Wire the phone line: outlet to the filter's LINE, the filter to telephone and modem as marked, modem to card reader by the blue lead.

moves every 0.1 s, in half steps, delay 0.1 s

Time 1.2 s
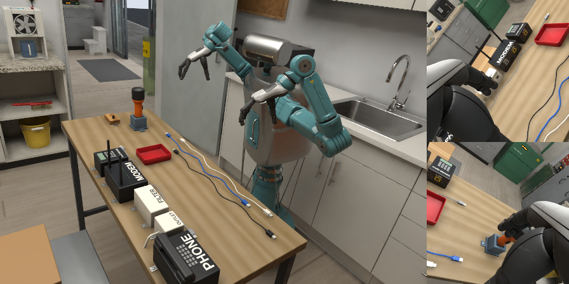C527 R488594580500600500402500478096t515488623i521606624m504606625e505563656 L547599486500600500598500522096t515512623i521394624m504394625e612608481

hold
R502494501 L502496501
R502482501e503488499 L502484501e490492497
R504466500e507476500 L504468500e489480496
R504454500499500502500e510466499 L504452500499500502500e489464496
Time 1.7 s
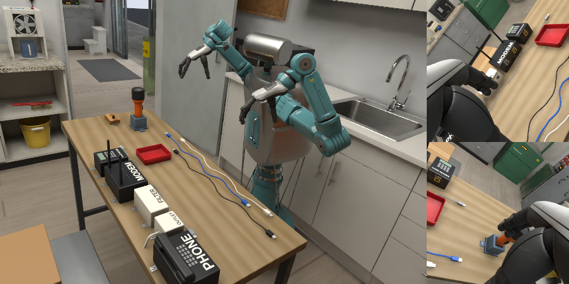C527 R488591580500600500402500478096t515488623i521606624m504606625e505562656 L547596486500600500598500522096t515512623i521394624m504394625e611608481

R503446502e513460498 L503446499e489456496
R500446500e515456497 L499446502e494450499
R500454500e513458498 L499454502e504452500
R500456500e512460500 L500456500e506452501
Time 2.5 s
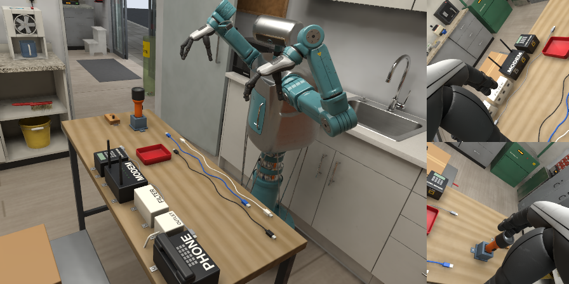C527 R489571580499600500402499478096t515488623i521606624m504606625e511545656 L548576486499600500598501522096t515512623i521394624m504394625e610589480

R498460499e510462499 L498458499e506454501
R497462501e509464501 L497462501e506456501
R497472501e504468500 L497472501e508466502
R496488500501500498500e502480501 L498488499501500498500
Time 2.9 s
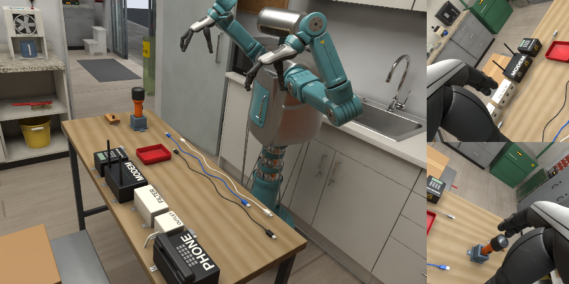C527 R488563580499600500402499478096t515488623i521606624m504606625e513537656 L548568486500600500598501522096t515512623i521394624m504394625e612579481

Re499494502 L498498499
hold
hold
hold
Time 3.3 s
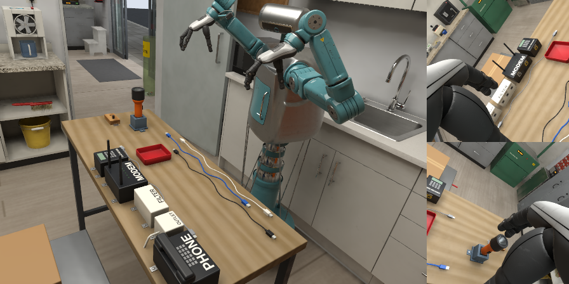C527 R488563580500600500402500478096t515488623i521606624m504606625e513535656 L547568486500600500598500522096t515512623i521394624m504394625e612577481

hold
Rt500504501i500496501m500496500 L500498500
R500498500t500510501i500490501m500490500 L500496500
Rt500511501i500488501m500488500
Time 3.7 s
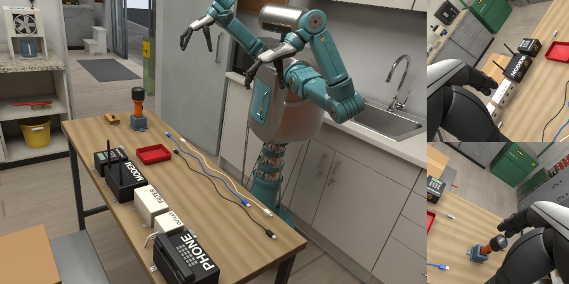C527 R488563580500600500402500478096t515490624i521603625m504604625e513535656 L547568486500600500598500522096t515512623i521394624m504394625e612577481

Rt500512500i500488500m500488500 L500498500
Rt500512500i500489500m500488500
Rt500512500i500489500m500488500
Rt500513500i500489500m500488500
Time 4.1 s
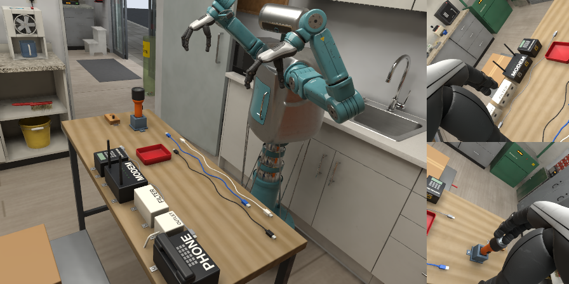C527 R488562580500600500402500478069t515505624i521588626m504589625e513535656 L547567486500600500598500522096t515512623i521394624m504394625e612576481

Rt500512500i500489500m500488500
Rt500511500i500488500m500488500 L500500500
Rt500510500i500488500m500488500 L498504499
Rt500509500i500494500m500495500 L495508497502496501500
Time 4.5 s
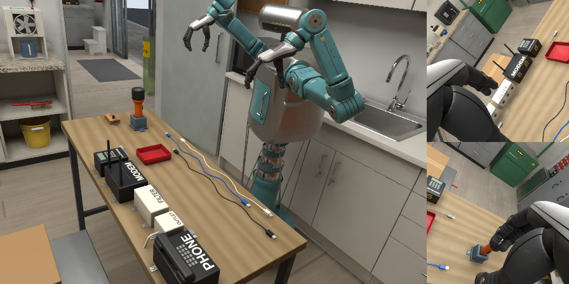C527 R488562580500600500402500478040t515519624i521574626m504574625e513535656 L547567486500600500598500522096t515512623i521394624m504394625e612576481

Rt500503500i500494500m500495500 L493512496503494499500
Rt500503500i500497500m500496500 L491518495505494499500
Rt500502499i500497499m500498499e500500500 L488522493505492499500e494514499
Rt501513497i500491498m500496499 L484528491505490499500e494518499
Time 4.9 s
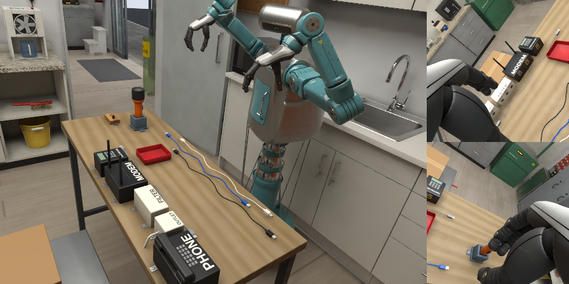C527 R488562580500600500402500478028t515525624i521567626m504567625e513535656 L546570485501600503597499526096t515512623i521394624m504394625e612577481

Rt500501500i500499500m500499500 L482530492508490498500e493518500
Rt501507499i500495499m500497500 L478538494508490498500e496520500
Rt499496502i500505501m500501501e500500500 L474540494508488498500e491522499
Rt500497501 L472546496509488496500e491526499
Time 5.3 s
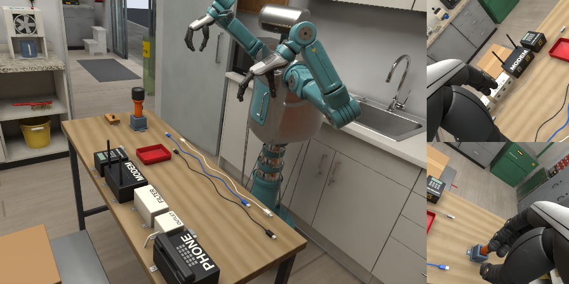C527 R488562580500600500402500478018t516531623i521562625m504565625e513535656 L541577484502600508594496533096t515512623i521394624m504394625e611581481

Ri500504501 L469548498511488497500e488524500
Rt500498500 L464554502511488497500e488528500
L459556506508490498500e481530501
L456560512508490498500e478532501
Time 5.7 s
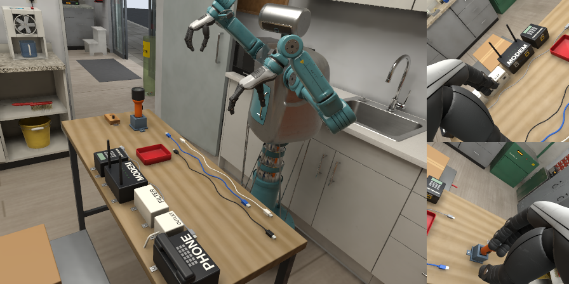C527 R488562580500600500402500478024t515527624i521566625m504566626e513535656 L535588484503599516591491540096t515512623i521394624m504394625e609586480

L455560518508490498500e476532502
L451562525509492496500e471530502
L447562532508494498500e466528503
L446562538506496497500e463526504
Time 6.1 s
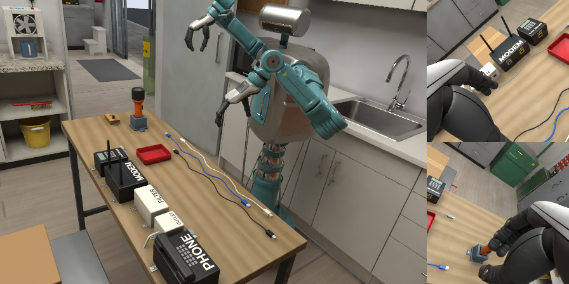C527 R488562580500600500402500478024t515527624i521566625m504566626e513535656 L525600489505597522588486545096t515512623i521394624m504394625e604592481

L446562545504498498500e460524505
L445560551502498497500e458522505
L443558557501500498500e455518506
L445554563500502500500e454514508
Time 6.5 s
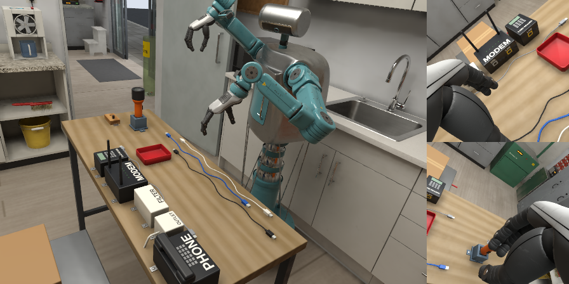C527 R488562580500600500402500478024t515527624i521566625m504566626e513535656 L514613498507597524587482546096t515512623i521394624m504394625e595597482

L449554568498504499500e454510508
L453550570497506501500e453504510
L457546570495508501500e453502510
L462544570495508501500e453496510
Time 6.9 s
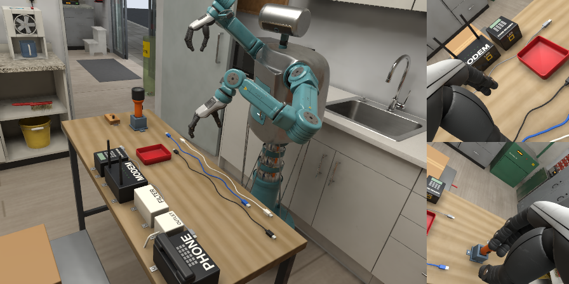C527 R488562580500600500402500478024t515527624i521566625m504566626e513535656 L503624512508597523588483544096t515512623i521394624m504394625e585599483

L466542570492508502500e456492509
L472538567492508502500e455488511
L477536563489510503500e456486512
L481536556489510503500e458484513
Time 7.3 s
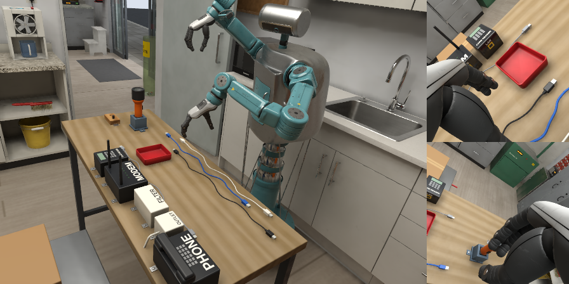C527 R488562580500600500402500478024t515527624i521566625m504566626e513535656 L496632526508598516591486539096t515512623i521394624m504394625e575598486

L486534552489512503500e462482513
L489532547489512503500e466482510
L493528540488510505500e466476510
L494528534489508503500e469476510
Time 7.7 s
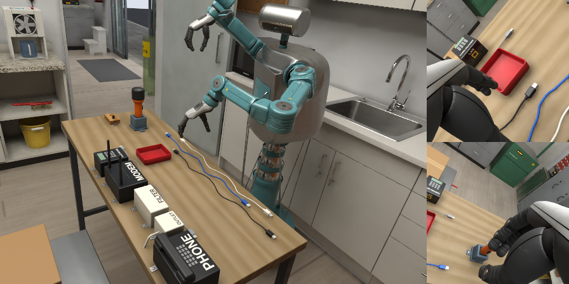C527 R488562580500600500402500478024t515527624i521566625m504566626e513535656 L493639536507600507594491532096t515512623i521394624m504394625e567594488

L497524526489508503500e473476510
L500522521489508503500e475474511
L503522515489508503500e478476510
L502520513492508502500e484482507
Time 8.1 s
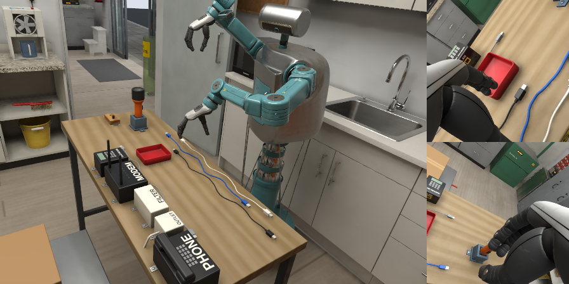C527 R488562580500600500402500478024t515527624i521566626m504566626e513535656 L493644541505600499596496528096t515512623i521394624m504394625e561589491

L500516507492506502500e487484506
L501512505492506502500e487482506
L502510504493504500500e487484506
L502510501495502501500e490488506
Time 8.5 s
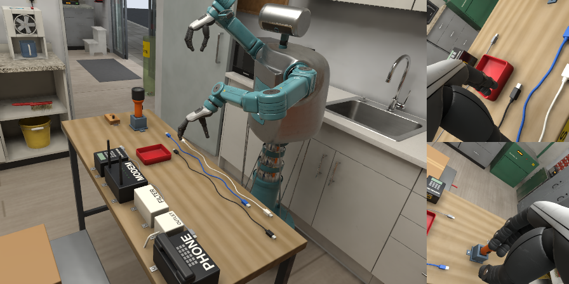C527 R488562580500600500402500478024t515527624i521566625m504566626e513535656 L493647543503600492597499523096t515512623i521394624m504394625e557585492

L501508498497502501500e495490504
L500504500497502501500
hold
hold
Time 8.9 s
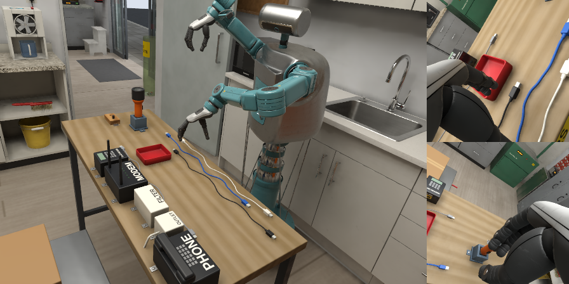C527 R488562580500600500402500478024t515527624i521566625m504566626e513535656 L493648543502599490598500522096t515512623i521394624m504394625e556583493

L501500498
hold
hold
hold
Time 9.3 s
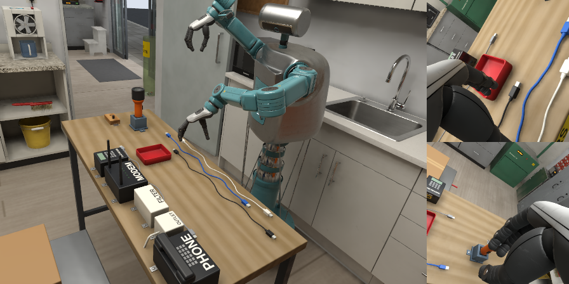C527 R488562580500600500402500478024t515527624i521566625m504566626e513535656 L493648542502599490598500522096t515512623i521394624m504394625e556583493

R501502498498500499500
R503504495494502494500
R508510491488502488500e497502505
R513514486483504481500e496502511
R517516482477506475500e494504515
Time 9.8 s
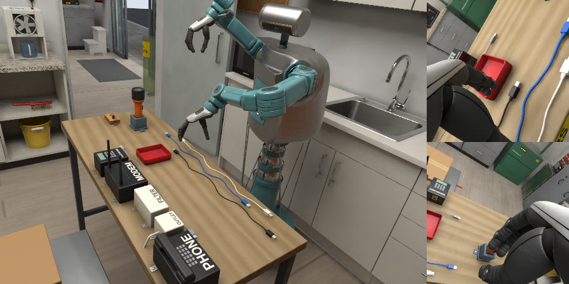C527 R489564578506600495402504479024t515527624i521566626m504566626e512536656 L493649542502599490598500522096t515512623i521394624m504394625e556583493

R523518476472508468500e490508517
R528518475468512460500e488510521
R533512471464516451500e489512523
R537506468460522442500e487514527
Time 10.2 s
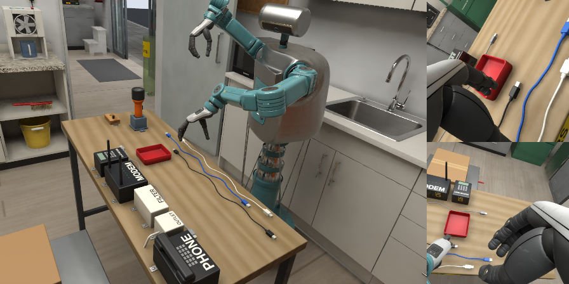C527 R495567572528592474405525483024t515527624i521566625m504566626e511537660 L493648542502599490598500522096t515512623i521394624m504394625e556583493

R535496467456528433500e485516530
R532482468454534424500e484516535
R527468469454540416500e485520538
R513456473455546407500e485522538
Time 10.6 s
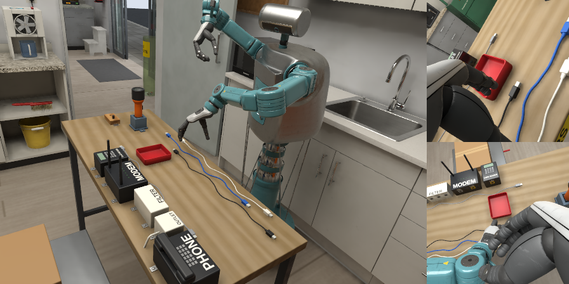C527 R504564564557556440424564488024t515527624i521566625m504566626e508540666 L493648542502599490598500522096t515512623i521394624m504394625e556583493

R494444478456552396500e485526542
R471436486457556387500e487524543
R446432497459560379500e488524544
R419438508463562372500e490526545
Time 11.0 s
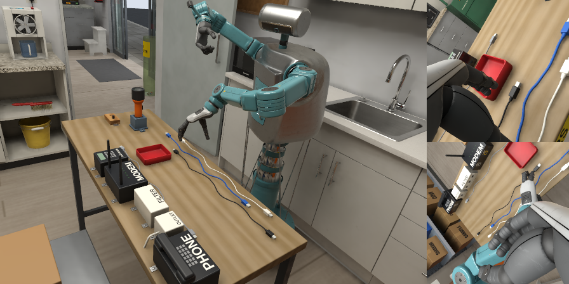C527 R501549559544490411482596480024t515527624i521566625m504566626e505544674 L493648542502599490598500522096t515512623i521394624m504394625e556583493

R391452524465562366500e490530545
R370472540465562362500e492532549
R354498556467564358500e495530548
R347526573466564355500e496532546
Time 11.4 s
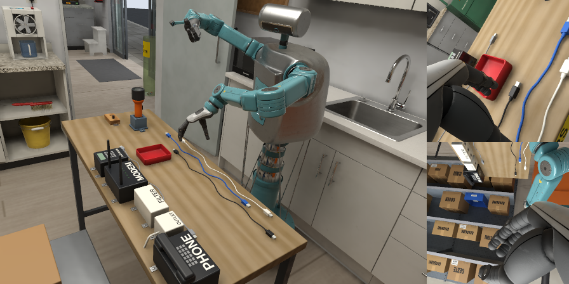C527 R474539565472457414553568449024t515527624i521566625m504566626e503550683 L493648542502599490598500522096t515512623i521394624m504394625e556584493

R349558588466564355500e500532548
R358586605464566359500
R373608618463568365500e509522552
R393622637463572372500e513520554
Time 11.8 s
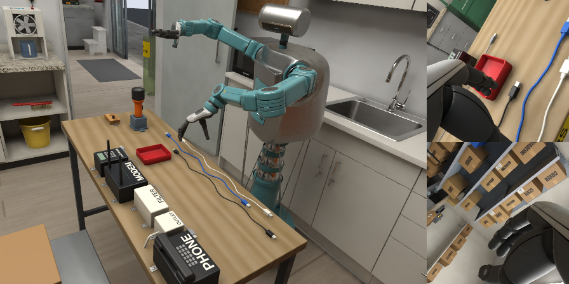C527 R441555586414504450550489414024t515527624i521566625m504566626e503556693 L493649542502599490598500522096t515512623i521394624m504394625e556583493

R414630656467576381500e519518559
R436626678471580391500e527508564
R460614696476582403500e534504568
R485594709483582418500e543502574
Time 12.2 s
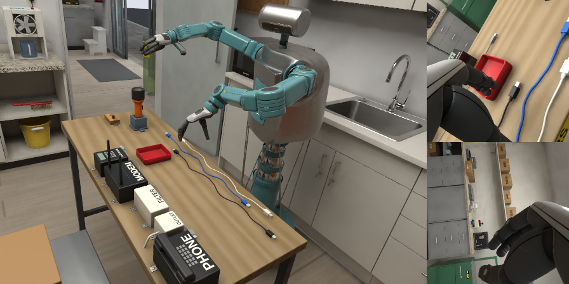C527 R425583621427567488473456415024t515527624i521566625m504566626e507560705 L493649542502599490598500522096t515512623i521394624m504394625e556583493

R506574709488578433500e550498573
R523558699493568445500e555496569
R537542674495558453500e553500561
R545534646495548460500e549504551
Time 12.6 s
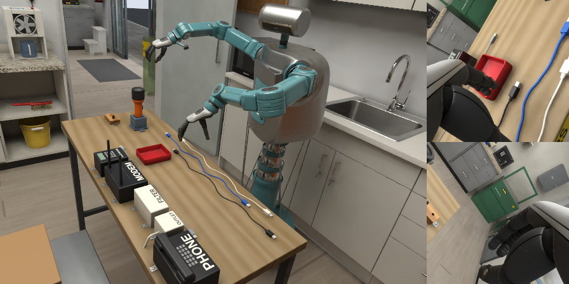C527 R429599664465593509418475448024t515527624i521566625m504566626e517560720 L493649542502599490598500522096t515512623i521394624m504394625e556583493

R544526618496538467500e543502541
R543522592497530473500e536504533
R537518568496522479500e529508526
R530516548496516484500e522504518
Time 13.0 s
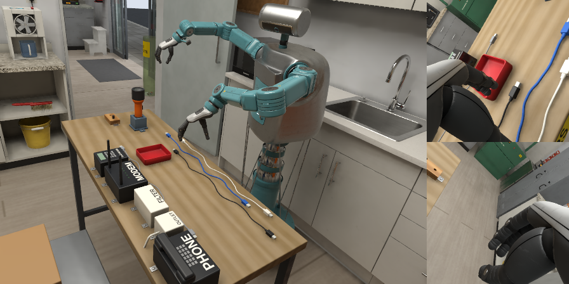C527 R439605687490599511404494472024t515527624i521566625m504566626e526561730 L493648542502599490598500522096t515512623i521394624m504394625e556583493

R520510530497510489500e513500510
R510502515e504504505
R502500504e500500500
R500500500501500498500e497502498
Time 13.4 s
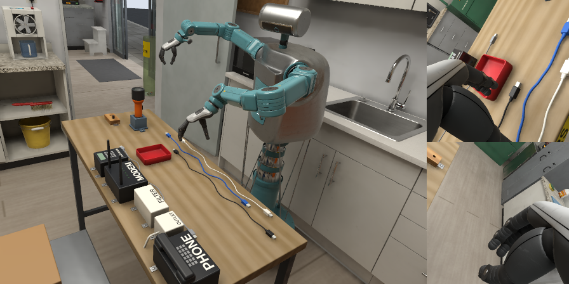C527 R443607693497600510402499478024t515527624i521566625m504566626e529562733 L493648542502599490598500522096t515512623i521394624m504394625e556583493

Re495502497
hold
hold
B503505504
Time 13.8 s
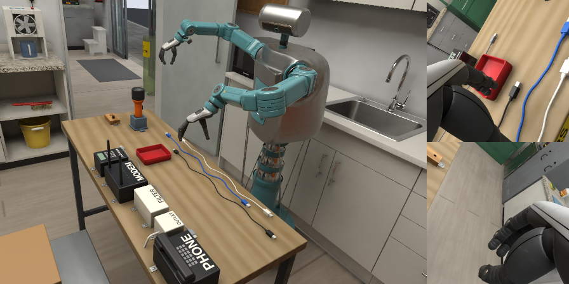C527 R443607692498599510402500478024t515527624i521566625m504566626e529563732 L493648542502599490598500522096t515512623i521394624m504394625e556583493

B508513510
B514523518
R497500494502500501500 B520532525
R499500495 B525540531
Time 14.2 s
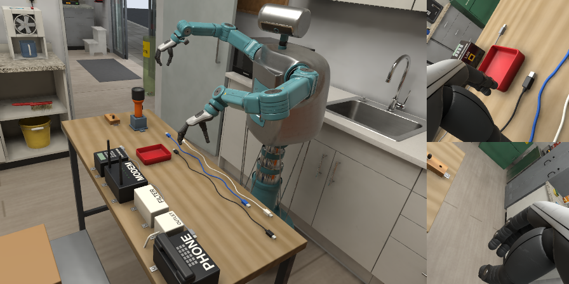C527 R438607679498600510403500474024t515527624i521566625m504566626e524563725 L494648531503599489597500526096t515512623i521394624m504394625e558583486

B528546536
B530551540
B532555542
B533557544
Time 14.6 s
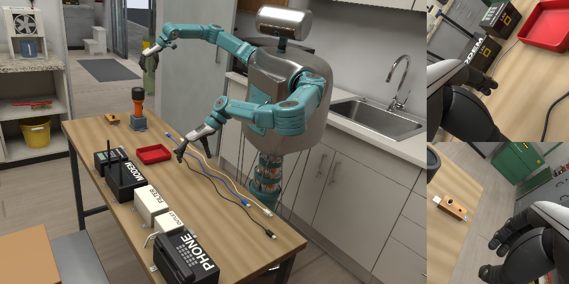C527 R425607637496599510407500464024t515527624i521566625m504566626e506563694 L497648496504599490593500537096t515512623i521394624m504394625e565583460

B534557544
B533555543
B531552541
B528548538
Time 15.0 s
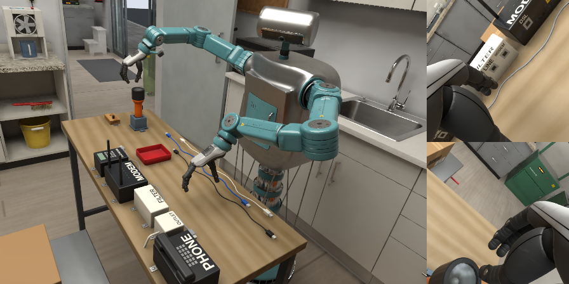C527 R415607585495599510413500452024t515527624i521566625m504566626e488562653 L506649456505599491587500549096t515512623i521394624m504394625e578583429

B525542533
B521534527
B516525520
B510517513
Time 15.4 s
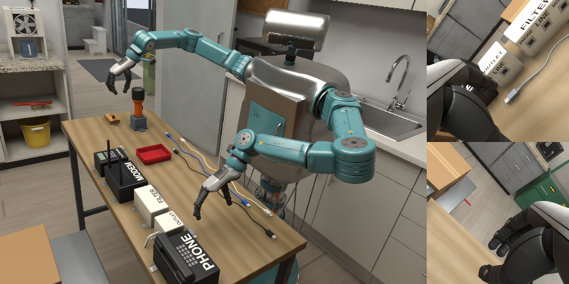C527 R413607548494599509418500443024t515527624i521566625m504566626e479562620 L516649428506599492582500557096t515512623i521394624m504394625e591583407

B504508506
hold
hold
hold
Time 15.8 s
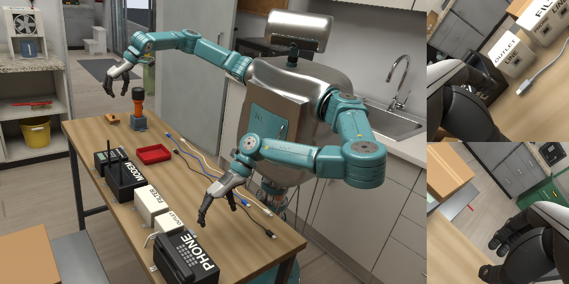C527 R414607542494599509418500442024t515527624i521566625m504566626e477562612 L518648424506599491581500558096t515512623i521394624m504394625e595583402

hold
hold
hold
hold
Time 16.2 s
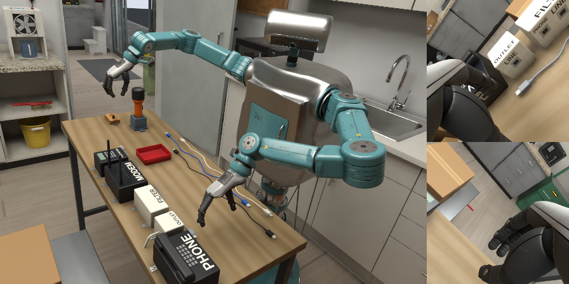C527 R414607542494599509418500442024t515527624i521566625m504566626e477563613 L518648424506599491581500558096t515512623i521394624m504394625e595583402

R500530500
R499562497
R498596499
R498614499 L499500497
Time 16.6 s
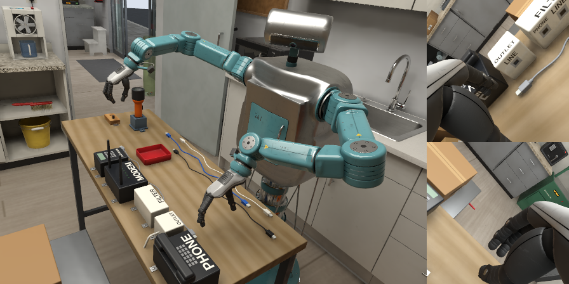C527 R413616542494599509419500442024t515527624i521566625m504566626e477564613 L518648424506599491581500558096t515512623i521394624m504394625e595583402

R498622499
R499618497
R499598497
R499574497
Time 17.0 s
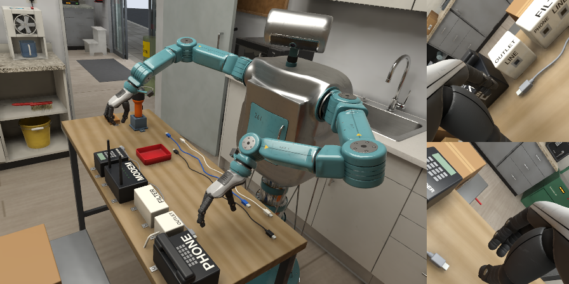C527 R413640542494599509418500442024t515527624i521566625m504566626e475571611 L518648423506599491581500558096t515512623i521394624m504394625e595583402

R498544499
R500524500
hold
hold
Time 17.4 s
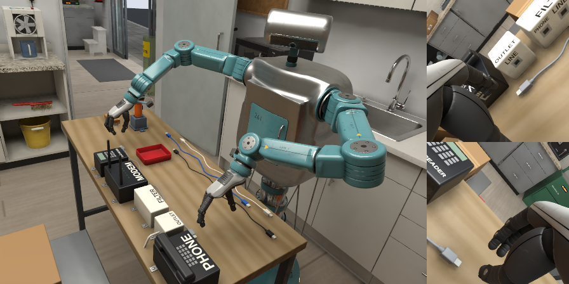C527 R413649542494599509419500442024t515527624i521566625m504566626e473575609 L518648423506599491581500558096t515512623i521394624m504394625e595583402

hold
hold
R509518489 L482516508
R520538477500498500500 L464536514
R525558468 L455558518
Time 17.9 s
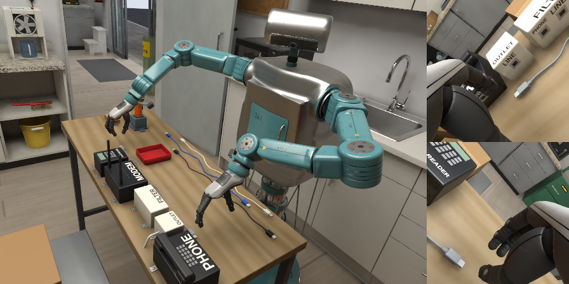C527 R414651540494599509419500442024t515527624i521566625m504566626e473575608 L516651424506599491581500558096t515512623i521394624m504394625e594584402

R524564470 L460566516
R517556480 L475560511
R508540491 L490544506e486520508
R502524497 L499526502e494508503
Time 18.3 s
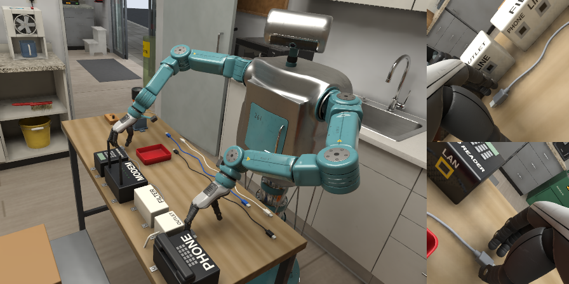C527 R418663535494599509419500441024t515527624i521566625m504566626e471580603 L509663427506599491581500558096t515512623i521394624m504394625e584591406

R502514501 L500514500
L500506500
Ri500501500
hold
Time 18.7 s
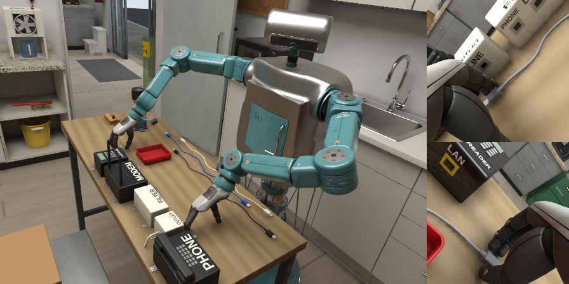C527 R418664535493599508419499441024t515527624i521566625m504566626e470581602 L509665427505599491581501558096t515512623i521394624m504394625e583593406

hold
Rt500505500i500496500m500494499 Lt500495501i500505501m500506500
Lt500489501i500511501m500512500
R501506503 Li500512501m500513500
R501506503t500504500i500495500m500496500 L501504503t500487500i500513500m500513500
Rt500504500i500495500m500496501 L500506504t500486500i500513500m500513500
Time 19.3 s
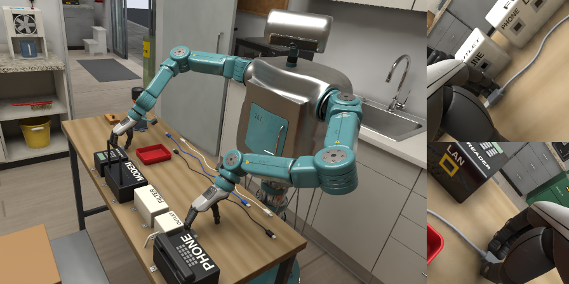C527 R418664534493599508419499441016t515531624i521564625m504561625e470581602 L508665427505599491581501558088t515505624i521402625m504403625e583593406

Rt500504500i500494500 L500506504t500486500i500514500m500512500
Rt500506498i500495498m500499499 Lt501485500i500514500m500512500
Rt502520492i500486495m500494496 L500508504t501485500i500514500m500512500
Rt503531485i499480491m500490494 Lt501486500i500513500m500512500
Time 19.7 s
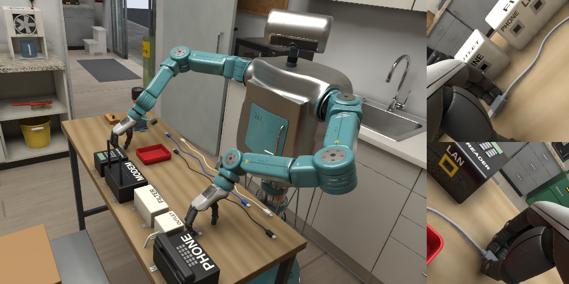C527 R418664534493599508419499441011t516534625i521561626m504559626e470581602 L508665427505599491581501558062t514492624i521414625m504418625e583593406

Rt503527487i499482492 L500508504t501489500i501512500m500512500
Rt503527487i499481492 Lt501490500i501511500m500512500
Rt503527487m501489495 L501510505t501491500i501511500m500512500
Ri500480492 L501510505t501491500i500511500m500511500
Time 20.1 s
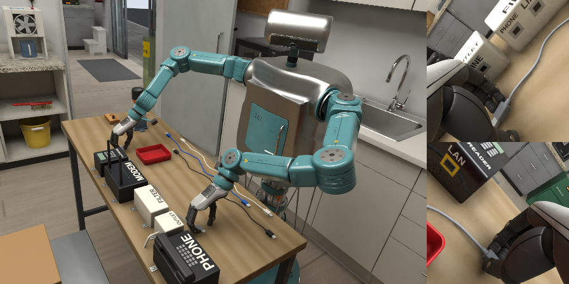C527 R418664534493599508419499441008t516537623i520560625m503559625e470581602 L507664428505599491581501558036t514480624i521425625m504432625e582593407

Ri500481492 Lt501490500i500512500m500505500
Rt502526488m501490495 Lt501490500i500513500m500503500
Rt502525489i500482493 Lt501495499i500507499m500503499
Lt502480493i499516494m501509497
